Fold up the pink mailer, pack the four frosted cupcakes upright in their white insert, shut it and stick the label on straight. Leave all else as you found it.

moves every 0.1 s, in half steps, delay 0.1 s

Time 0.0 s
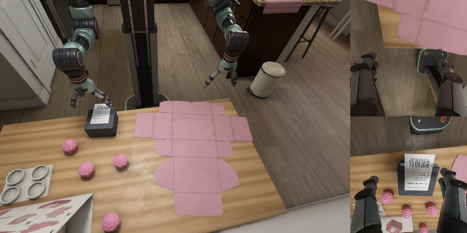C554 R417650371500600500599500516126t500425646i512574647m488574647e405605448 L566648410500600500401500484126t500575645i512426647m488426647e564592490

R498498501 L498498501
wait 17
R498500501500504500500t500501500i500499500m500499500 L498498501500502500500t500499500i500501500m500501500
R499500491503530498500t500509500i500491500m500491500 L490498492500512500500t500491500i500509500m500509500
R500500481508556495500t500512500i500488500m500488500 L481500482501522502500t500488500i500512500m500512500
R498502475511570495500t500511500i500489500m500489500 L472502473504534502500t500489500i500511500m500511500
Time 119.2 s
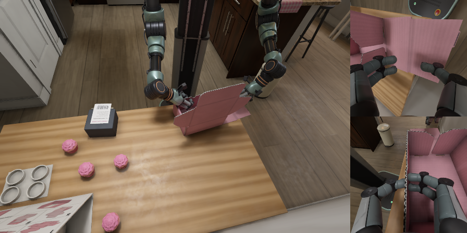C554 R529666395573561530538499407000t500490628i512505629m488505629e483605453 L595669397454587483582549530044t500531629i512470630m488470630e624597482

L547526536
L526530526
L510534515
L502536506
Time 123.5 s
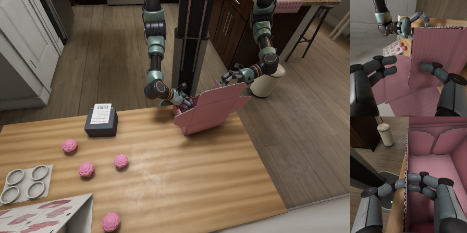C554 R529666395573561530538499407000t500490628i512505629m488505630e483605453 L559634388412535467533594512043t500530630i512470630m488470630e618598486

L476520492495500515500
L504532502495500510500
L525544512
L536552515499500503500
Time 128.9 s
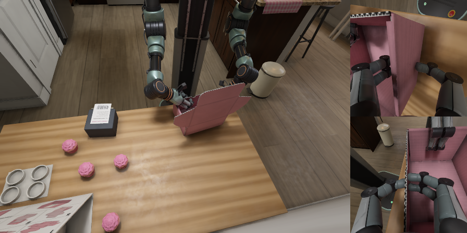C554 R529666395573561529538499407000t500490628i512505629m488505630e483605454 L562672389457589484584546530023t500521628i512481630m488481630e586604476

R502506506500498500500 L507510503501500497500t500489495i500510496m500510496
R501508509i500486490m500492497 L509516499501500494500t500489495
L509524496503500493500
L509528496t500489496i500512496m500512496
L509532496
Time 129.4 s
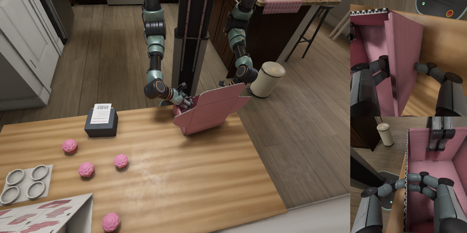C554 R529666396574561529538498407000t500490628i512505629m488505630e483605454 L562673389459590485585543531022t500519626i512480629m488480629e585604475

L509536496
L508540497
L508544497t500490499i500515496m500515496
L506546498
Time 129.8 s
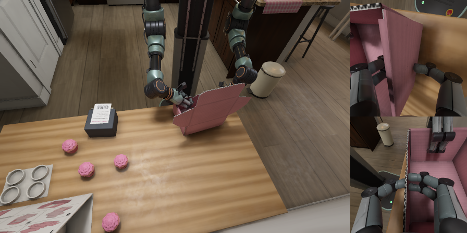C554 R529666396574561529538498407000t500490628i512506629m488505630e483605454 L562674389460590484585543531022t500517623i512478629m488478629e586604475

L506546501
R501508502 L506546501
L506548501
L506550501t500494504
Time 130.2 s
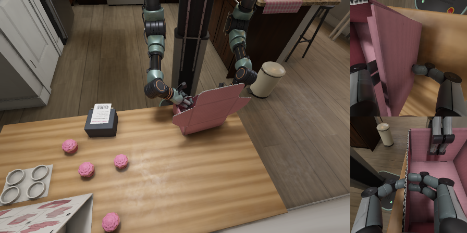C554 R529666396574561529538498407000t500490628i512506629m488505630e483605454 L562675388459590483585544530023t500515620i512476629m488475629e586605474

L506548501505498497500
hold
hold
L506530501507502496500
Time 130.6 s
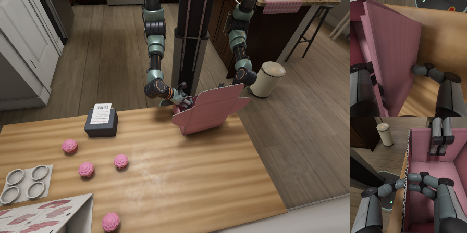C554 R529666396574561529538498407000t500490628i512506629m488505630e483605453 L562676388459589483584545530023t500514618i512475629m488474629e587605474

L506514498507506496500
L506504498
L503496498
R499508503501498502500 L503498498
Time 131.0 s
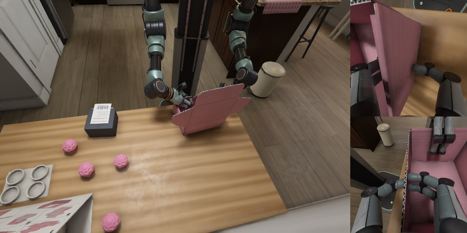C554 R529666396574561529538499407000t500490628i512506629m488505630e484606454 L563675388460590486586543528022t500515623i512477631m488477631e586605473

L503498498500500500500t500491499i500516492
hold
hold
Lt500491496i500510494m500511494
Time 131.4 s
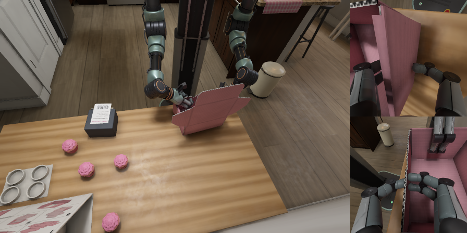C554 R529666396573561529538499407000t500490628i512506629m488505630e484605454 L563674388460591487586542528016t500515625i512482631m488482630e586605473

hold
Lt500489496i500511495m500511495
hold
hold
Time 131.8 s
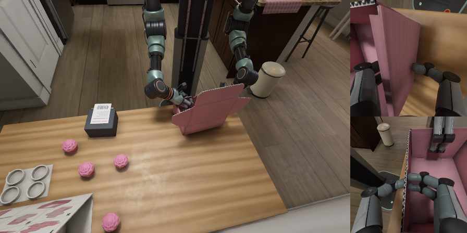C554 R529666396573561529538499407000t500490628i512506629m488505630e484605454 L563674388460591487586542528013t500514625i512484630m488484630e586605473

hold
hold
Lt500490495i500509496m500509496
hold
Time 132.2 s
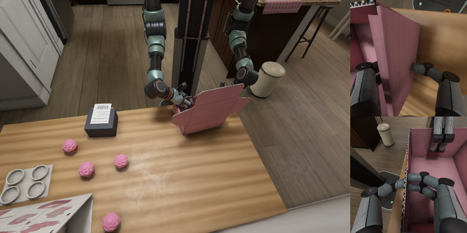C554 R529666396573561529538499407000t500490628i512506629m488505630e484605454 L563674388460591487586542528012t500513625i512485630m488485630e586605473

hold
L501504497t500490494
L502506496500500500500
L502508496
L502510496501500497500
Rm500491495 L503512498
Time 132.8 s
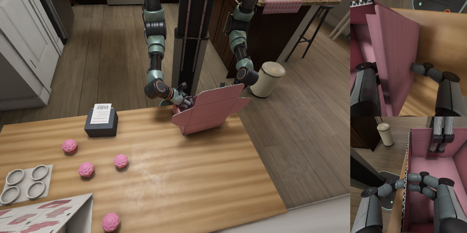C554 R529666396573561529538499407000t500490628i512506629m488505630e484605454 L563675388460591487586542528011t500513624i512485630m488484630e586605473

L503512498501500497500
L505514497
hold
hold
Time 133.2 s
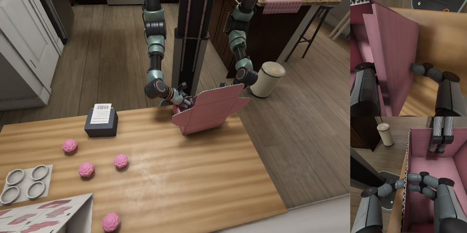C554 R529666396573561529538499407000t500490628i512506629m488505630e484605454 L563675388461591487587541528011t500512622i512484630m488484629e586605473

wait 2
R499510503 L505508497i500509497m500509498
R499512503 L505506497500500500500
L505502497499500503500
R499514503 L505498497t500489495i500511497m500511497
L504496495498500504500
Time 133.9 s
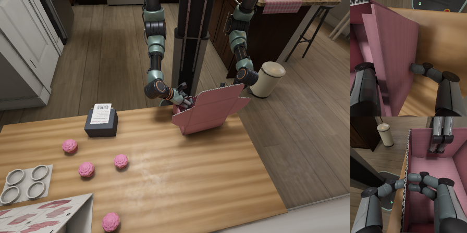C554 R529666396574561529538499407000t500490628i512506629m488505630e484605454 L563675388460591487586542528011t500511623i512484631m488484631e587605473

Rt500514491i500489494m500489493 L502494496498500504500t500488493i500513496m500512496
L502492496498500504500
L502492496498500504500t500487491i500513495m500513495
Lt500487491
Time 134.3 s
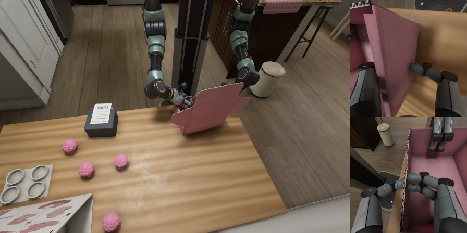C554 R529666396573561530538499407000t500490628i512505629m488505629e484605454 L564674388457589486585545527007t500510624i512487632m488486632e588605474

Li500512494
Lm500512494
L501496497
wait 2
R498510504 L501502497
L499508496502500499500
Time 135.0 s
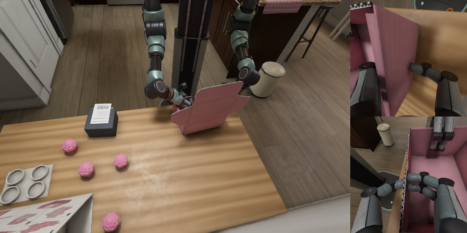C554 R529666396573561529538499407000t500490628i512505629m488505629e484605454 L564674388457589486585545527006t500510624i512487633m488486632e589605474

R498508504 L499514496502500496500
L498516497501500494500
L496520498
L496526498
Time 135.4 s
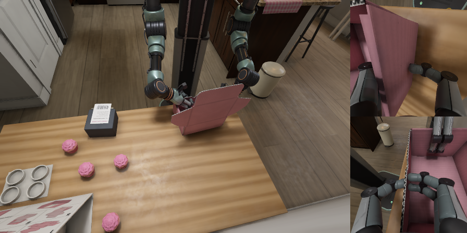C554 R529666396573561529538499407000t500490628i512506629m488505630e483605453 L564675388459590486586543527005t500509622i512486632m488486632e587605473

L496530498t500492501i500515491m500515491
L496532498
R499508503 L496534498
L496538498
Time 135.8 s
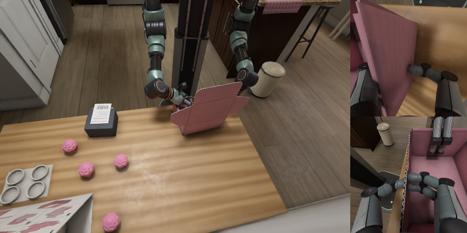C554 R529666396573561529538499407000t500490628i512506629m488505630e483605453 L564676388459590486586543527005t500508619i512486631m488486631e587605472

L497540499
L498540501t500493504
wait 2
L497532499504502499500t500497503i500508497m500508497
L495524496504504499500t500501500i500501500m500501500
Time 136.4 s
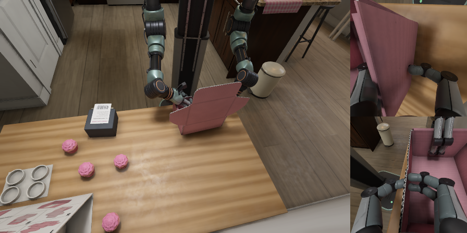C554 R529666396573561529538499407000t500490628i512506629m488505630e483605453 L563676387459590486586543526005t500508619i512486631m488486631e587605471

L495516496i500499500m500499500
L495508496t500503501i500498500m500497500
L498500497502500499500t500503503i500496500m500496500
L496496498t500506506i500493500m500493500
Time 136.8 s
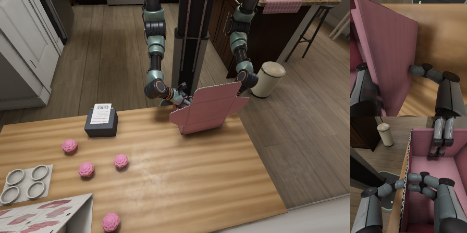C554 R529666396573561529538499407000t500490628i512506629m488505630e483606454 L563677387459590487587543525008t500510618i512485631m488485631e587605471

L497488499t500508507
L498478501t500512509m500497500
L499468503501502502500t500510507i500499499
L501456502t500504504
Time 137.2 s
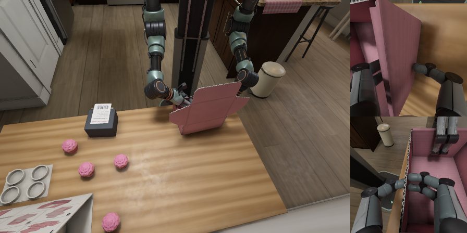C554 R529666396573561530538500407000t500490628i512506629m488505630e483605454 L562674386459591488587542525023t500518626i512479631m488479631e586605471

L502450503499500503500
R499506506 L499444503499500506500t500498500m500500499
R499504506 L499434503497500509500
R501502504 L505426504496500512500
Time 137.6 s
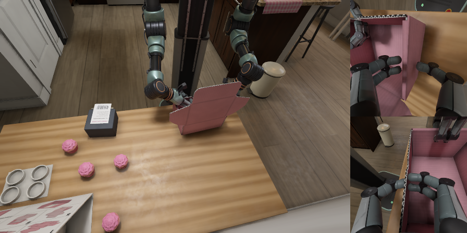C554 R529666396573561530538500407000t500490628i512506629m488505630e483605454 L562661386456589487586546524027t500522629i512479630m488479631e587605473

R501500504 L523436523498500511500
R499496503 L541454545498500508500
R494496502 L556456552499500506500
R488498500500500500500 L565450548499504506500
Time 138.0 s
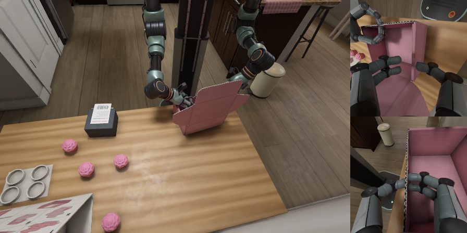C554 R529666396573561530538500408000t500490628i512506629m488505630e484605454 L567650390451586485583551524026t500522629i512479630m488479630e597604479

R484500498500502500500 L566450538499514506500
R482500495 L563450530500522507500
R476500492500504500500 L554456520500526507500
R465500490 L543462515499526506500
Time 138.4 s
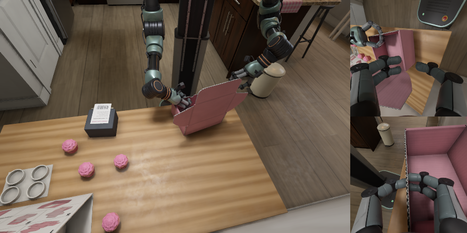C554 R526666395573561529537500407000t500491628i512505629m488505630e481606454 L581639399446584490582555516026t500522629i512479630m488479630e630594482

R449500488500506500500 L532470512499524503500
R438498486500508500500 L523478509499518503500
R429498482500510500500 L512488507499510503500
R426500479500510500500 L503496505
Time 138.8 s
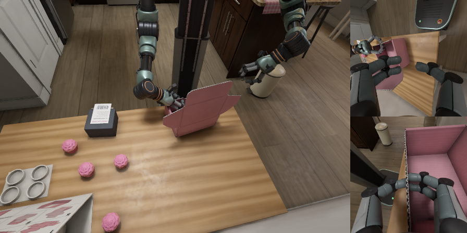C554 R514665392574562526533500406000t500491628i512505629m488506630e470606453 L589632402443582499582557501026t500522629i512479630m488479630e651580477

R426500479500510500500
R425500480500510500500
R430500481500508500500
R433500482500508500500
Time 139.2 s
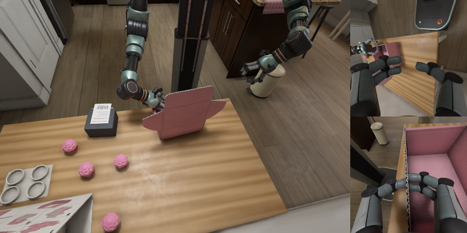C554 R501666388576562521527500404000t500491628i512505629m488506630e461604451 L589632402442582500582558500026t500522629i512479630m488479630e651579477

R448500486500508500500t500513491i500488492m500488492
R460498490500506500500
R475498495
R479500497500502500500
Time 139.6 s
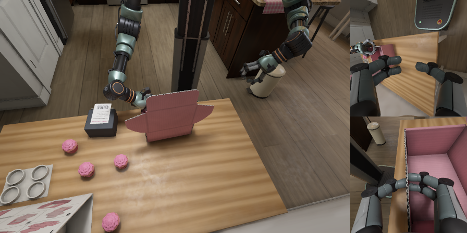C554 R489666384577561517522500402000t500490628i512505629m488505630e453602448 L589632402442582500582558500026t500522629i512479630m488479630e651579477

R483500497500502500500
R483500497
R490500499500502500500
R497502502
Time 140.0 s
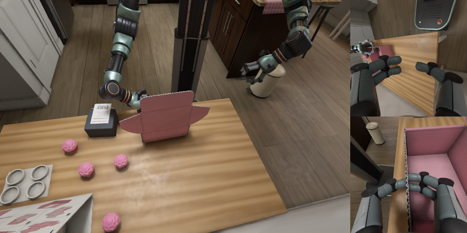C554 R485666383577561516521499402000t500490628i512505629m488505630e450601447 L589632402442582500582558500026t500522629i512479630m488479630e651579477

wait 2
Rt500507496i500494496m500494496
Rt500499500i500499500m500499500
Rt500498500i500501500m500501500
Rt500497500i500503500m500503500
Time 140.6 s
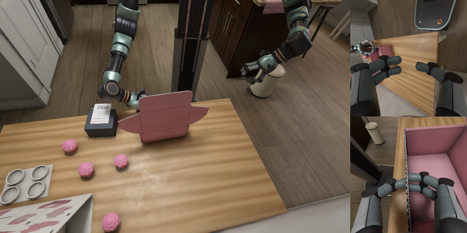C554 R485666383577561515520499402000t500489628i512506630m488506630e450601447 L589632402442582500582558500026t500522629i512479630m488479630e651580477

Rt500497500i500504500m500504500
Rt500492500i500510500m500511500
Rt500491501i500512501m500512500
Rt500493501
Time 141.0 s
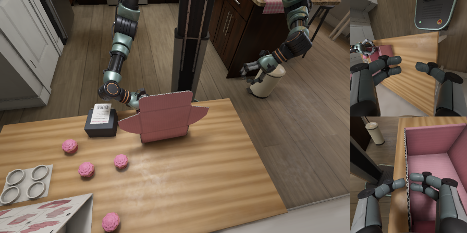C554 R485666383577561516520500402011t500484629i512512630m488513630e450601447 L589632402442582499582558500026t500522629i512479630m488479630e651579477

hold
hold
hold
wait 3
R497492499
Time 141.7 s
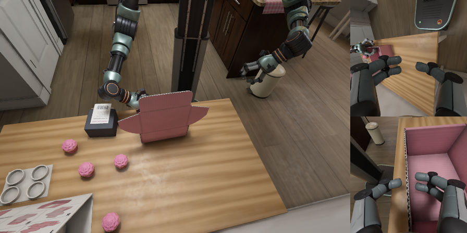C554 R485666383577561516520500402024t500478629i512520631m488520630e450601447 L589632402442582500582558500026t500522629i512479630m488479630e651579477

R493480500
R487468499
R486460500
R480448499
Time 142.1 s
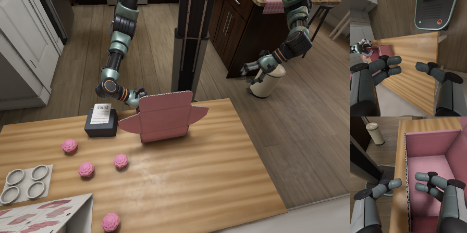C554 R483661382577562515520500402024t500478629i512520631m488520630e448601448 L589632402442582500582558500026t500522629i512479630m488479630e651579477

R473434496
R460440497498498504500
R439466502494496509500
R421488507488494515500
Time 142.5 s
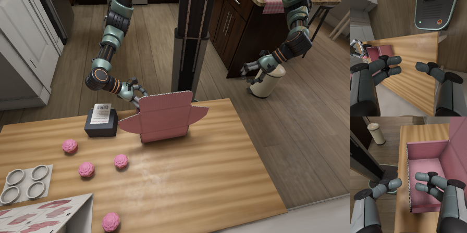C554 R474649382575565515521498402024t500478629i512520631m488520630e438597451 L589632402442582500582558500026t500522629i512479630m488479630e651579477

R409496507486492519500
R402496507485490522500
R398496509487488523500
R394496510485488524500
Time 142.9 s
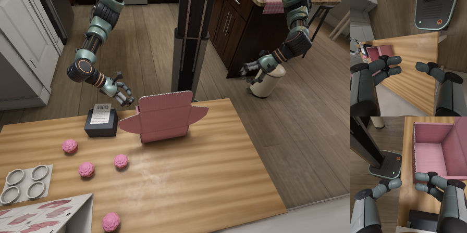C554 R455649383564575513528493404024t500478629i512520631m488520630e429592453 L589632402442582499582558500026t500522629i512479630m488479630e651579477

R397496507485488524500
R396496509488488525500
R396496509488486525500
R395494507488486525500
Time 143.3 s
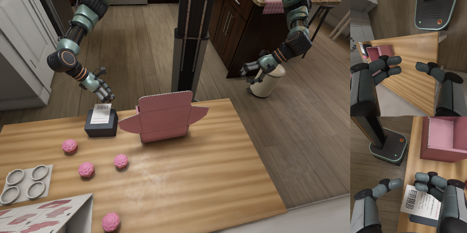C554 R433649385549587510538489408024t500478629i512520631m488520630e418583455 L589632402442582500582558500026t500522629i512479630m488479630e651579477

R396496509488486525500
R398496509489486524500
R398496509490486525500
R396496509490486525500
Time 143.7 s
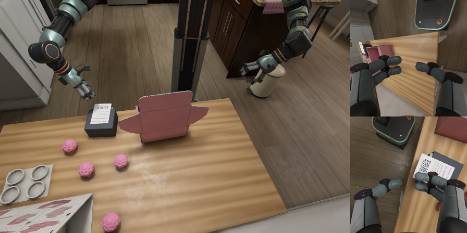C554 R409648386532595507550490414024t500478629i512520631m488520630e410574457 L589632402442582500582558500026t500522629i512479630m488479630e651580477

R400496508490486525500
R406496506492488524500
R416496507493488522500
R432496506495490518500
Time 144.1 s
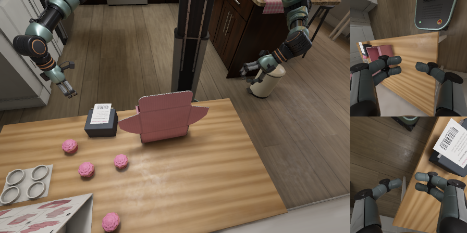C554 R388648387514599503559494420024t500478629i512520631m488520630e406568457 L589632402442582500582558500026t500522629i512479630m488479630e651580477

R454496506497494514500 L501498502
R467496505497496509500
R470498505498496508500
R472498504498496508500
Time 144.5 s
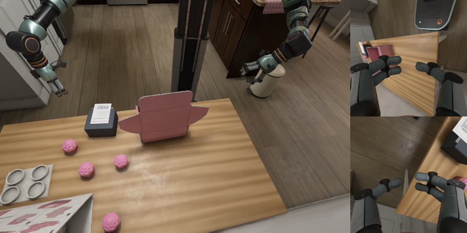C554 R377648388504600501564498423024t500478629i512520631m488520630e404565457 L589632402442582500582558500026t500522629i512479630m488479630e651580476

R473498503498496508500
R476498504499496506500
R489498502499498503500
hold
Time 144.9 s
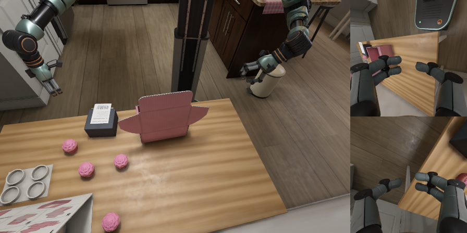C554 R372648389500600501566500425024t500478629i512520631m488520630e404565457 L589632402442582500582558500026t500522629i512479630m488479630e651580476

hold
hold
hold
R502496503
R503496505
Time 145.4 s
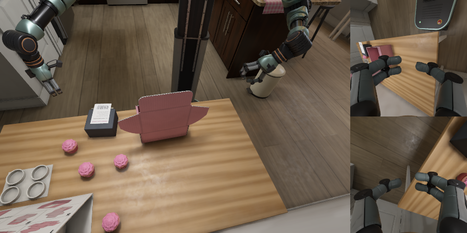C554 R372648389500600501566500425024t500478629i512520631m488520630e404565457 L589632402442582500582558500026t500522629i512479630m488479630e651580476

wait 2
R501496502
hold
Rt500498502i500502502m500502502
Rt500488511i500514511m500513511
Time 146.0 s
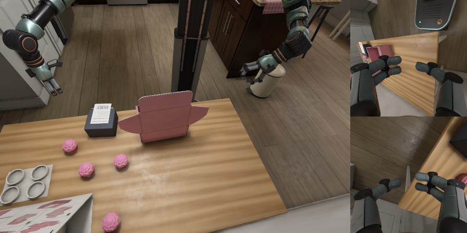C554 R372648389500600501566500425025t500478630i512520631m488520631e404564457 L589632402442582500582558500026t500522629i512479630m488479630e651580476

Rt500470517i500533517m500533517
Rt500457514i500542514m500542514
Rt500461506i500537506m500537506
Rt500475499
